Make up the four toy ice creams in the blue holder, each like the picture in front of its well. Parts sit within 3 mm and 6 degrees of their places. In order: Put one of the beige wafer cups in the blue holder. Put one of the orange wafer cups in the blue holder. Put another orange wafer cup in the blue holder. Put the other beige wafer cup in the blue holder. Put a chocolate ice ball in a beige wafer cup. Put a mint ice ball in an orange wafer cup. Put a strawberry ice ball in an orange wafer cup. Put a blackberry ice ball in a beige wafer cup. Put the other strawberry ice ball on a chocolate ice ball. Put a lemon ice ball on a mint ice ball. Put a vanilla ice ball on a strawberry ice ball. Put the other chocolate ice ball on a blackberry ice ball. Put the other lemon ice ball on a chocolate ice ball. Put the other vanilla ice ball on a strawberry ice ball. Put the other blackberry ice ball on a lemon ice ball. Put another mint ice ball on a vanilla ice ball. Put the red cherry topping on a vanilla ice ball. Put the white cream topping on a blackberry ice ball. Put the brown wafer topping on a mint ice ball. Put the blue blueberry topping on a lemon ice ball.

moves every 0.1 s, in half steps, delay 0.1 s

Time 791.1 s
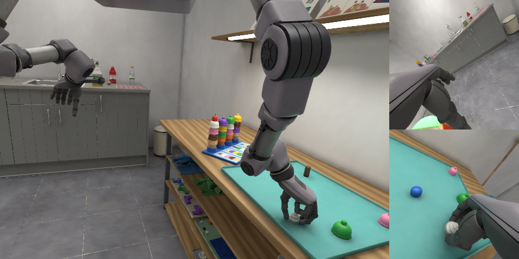C516 R582607403500600500595500469026t515524624i522565625m505565625r489540562l473538557e543496361 L381555484478597508564521426096t515512623i526395624m505394625r484394622l460398603e378509383

R496460518
R486450547
R478450579
R471450603
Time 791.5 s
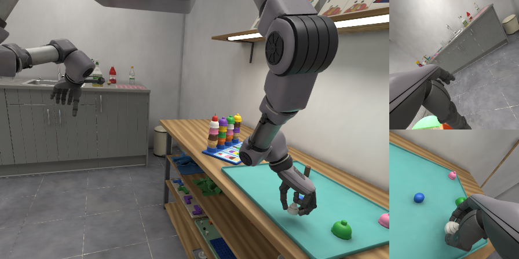C516 R581599408500600500595500469026t515524624i522565625m505565625r488541560l473539555e544494359 L381555484478597508564521426096t515512623i526395624m505394625r484394622l460398603e378509383

R471450613
R468448618
R467448621
R468450618
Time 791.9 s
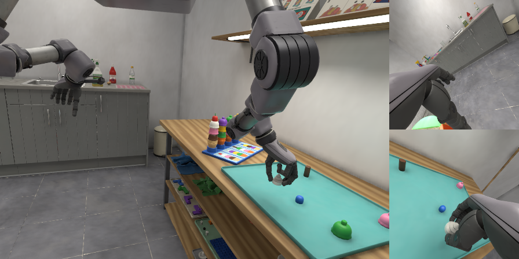C516 R575588431500600500595500469026t515524624i522565625m505565625r488541560l473539555e540502367 L381555484478597508564521426096t515512623i526395624m505394625r484394622l460398603e378509383

R468452617
R468450618
R468452618
R467452621
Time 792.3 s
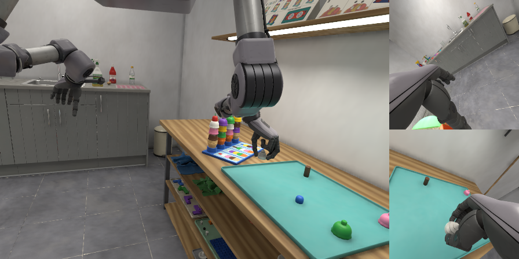C516 R568579454500600500595500469026t515524624i522565625m505565625r488541560l473539555e533514385 L381555484478597509564521426096t515512623i526395624m505394625r484394622l460398603e378509383

R466454619
R468454617
R468454618
R468456618
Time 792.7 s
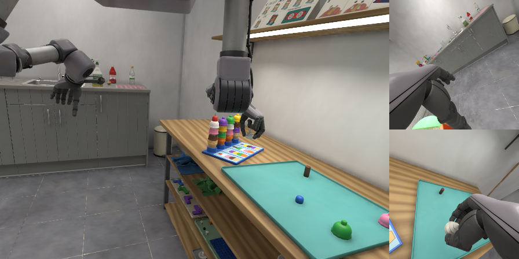C516 R561568480500600500595500469026t515524624i522565625m505565625r488541560l473539555e524522410 L381555484478597509564521426096t515512623i526395624m505394625r484394622l460398603e378509383

R468456618
R467456621
R467456621
R466458623
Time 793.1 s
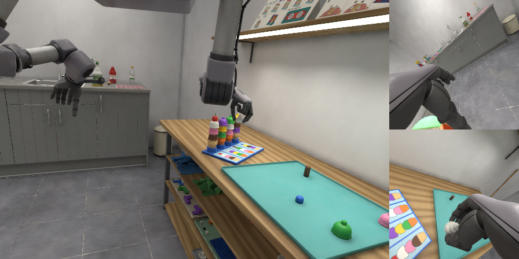C516 R553557509500600500595500469026t515524624i522565625m505565625r488541560l473539555e517521437 L381555484478597509564521426096t515512623i526395624m505394625r484394622l460398603e378509383

R468464618
R469476614
R472490604
R477502582
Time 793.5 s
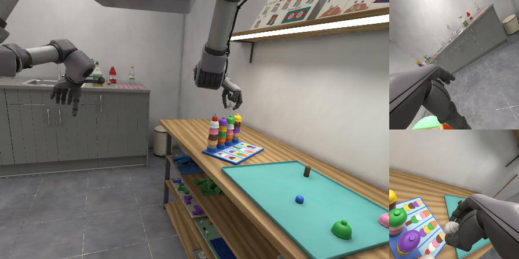C516 R546550535500600499595500469026t515524624i522565625m505565625r488541560l473539555e513511463 L381555484478597509564521426096t515512623i526395624m505394625r484394622l460398603e378509383

R483510556
R491514529
R494512515
R498508507
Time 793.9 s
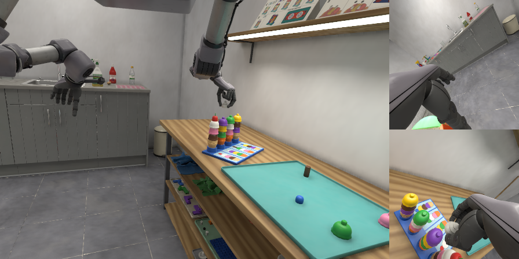C516 R542551548500600500595500469026t515524624i522565625m505565625r488541560l473539555e511502475 L381555484478597509564521426096t515512623i526395624m505394625r484394622l460398603e378509383

hold
hold
hold
hold
hold
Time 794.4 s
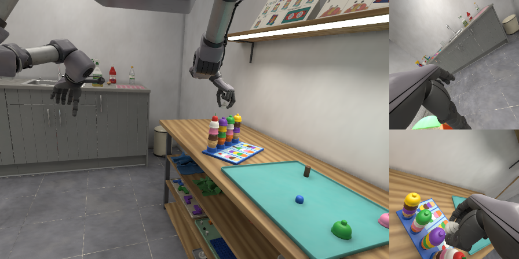C516 R542552549500600500595500469026t515524624i522565625m505565625r488541560l473539555e511501476 L381555484478597508564521426096t515512623i526395624m505394625r484394622l460398603e378509383

hold
R501522502
R503542501
R502544499
R500534500
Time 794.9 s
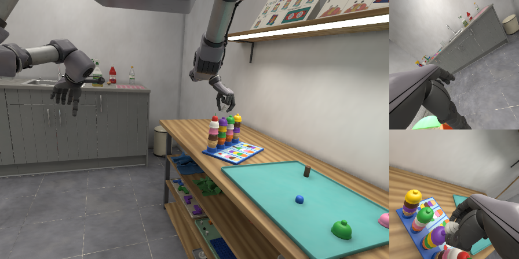C516 R542558549500600500595500469026t515524624i522565625m505565625r488541560l473539555e512501476 L381555484478597508564521426096t515512623i526395624m505394625r484394622l460398603e378509383

R498528501
R500522500500502500500
R500516500
R500512500500500500500
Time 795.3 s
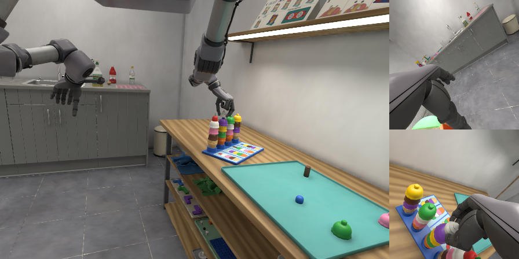C516 R542563549500600500595500469026t515524624i522565625m505565625r488541560l473539555e512500477 L381555484478597508564521426096t515512623i526395624m505394625r484394622l460398603e378509383

R500510500
R500508500
hold
hold
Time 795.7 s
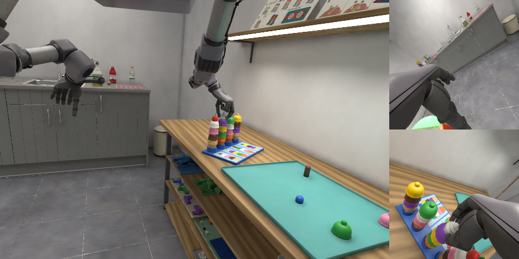C516 R542565549500600500595500469026t515524624i522565625m505565625r488541560l473539555e512499478 L381555484478597508564521426096t515512623i526395624m505394625r484394622l460398603e378509383

hold
R500502500t500503500i500498500m500498500
Rt499500500i500499500m500499500
R500502500t500499500i500501500m500501500
hold
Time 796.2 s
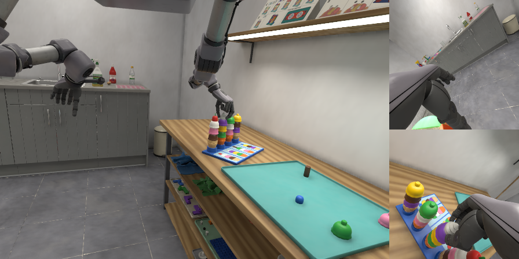C516 R542566549500600500595500469027t515523624i522565625m505565626r488541560l473539555e512499478 L381555484478597508564521426096t515512623i526395624m505394625r484394622l460398603e378509383

R500496500t501499500i500502500m500502500
R500488500i500502500
R500472500t500495500i500505500m500505500
R505458496t500492500i501510500m500511500r500499503l500499502
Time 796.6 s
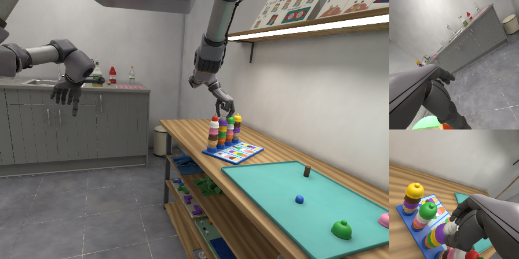C516 R542564549500600500595500468031t515522624i522567625m505567626r488541560l473539555e512499478 L381555484478597508564521426096t515512623i526395624m505394625r484394622l460398603e378509383

R526452478t500489500i501513500m500513500r500499504l500499503
R555456458t500489500i501513500m500513500r500499504l500499504
R580484437500498500500t500493500r500500503
R595510426500496500500t500498500
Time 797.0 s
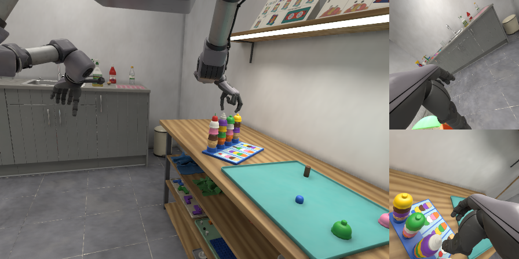C516 R550554543500600500595500469058t515509624i524582625m505582626r489540565l473537558e515505472 L381555484478597508564521426096t515512623i526395624m505394625r484394622l460398603e378509383

R600530422497496499500t500501500
R602540421499494498500
R599544424500492500500
R596546423500492500500
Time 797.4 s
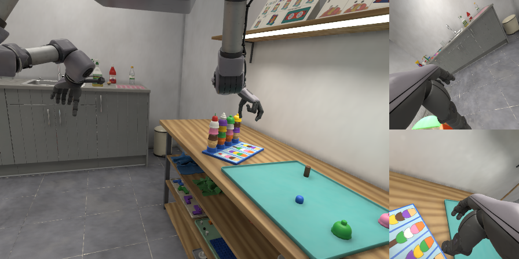C516 R569560529500600500596500472060t515509624i524584625m505585626r489540566l473537559e530515455 L381555484478597508564520426096t515512623i526395624m505394625r484394622l460398603e377509383

R597548425500492500500
R595550426500490500500
R595550426499488498500
R595550426499486498500
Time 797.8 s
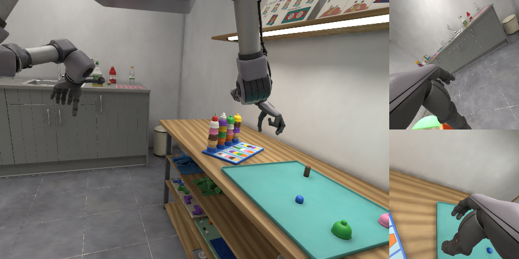C516 R593572510500600500598500480060t515509624i524584625m505585626r489540566l473537559e547517438 L381555484479597508564520426096t515512623i526395624m505394625r484394622l460398603e377509383

R595552426500484500500
R593552426500484500500
R587550433502484499500
R579546440502484499500
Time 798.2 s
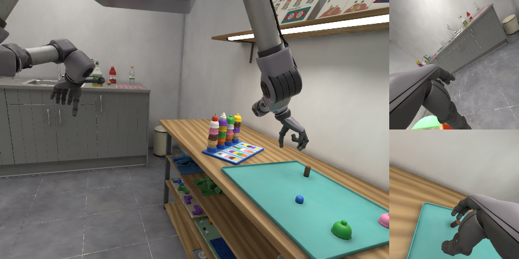C516 R613583494500600499600500492060t515509624i524584625m505585626r489540566l473537559e562513423 L381555484478597508564520426096t515512623i526395624m505394625r484394622l460398603e377509383

R563538449500486500500
R548528461500490500500
R530518475502494499500
R518512485501496497500
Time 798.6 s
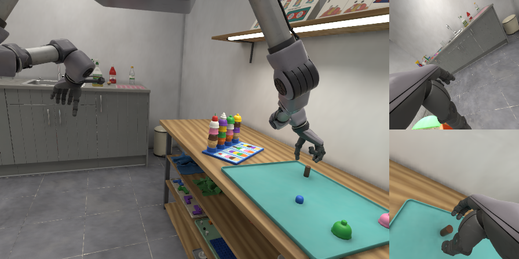C516 R626591484500600500600500501060t515509624i524584625m505585626r489540566l473537559e569509416 L381555484478597508564521426096t515512623i526395624m505394625r484394622l460398603e378509383

R510506492499498498500
hold
hold
hold
hold
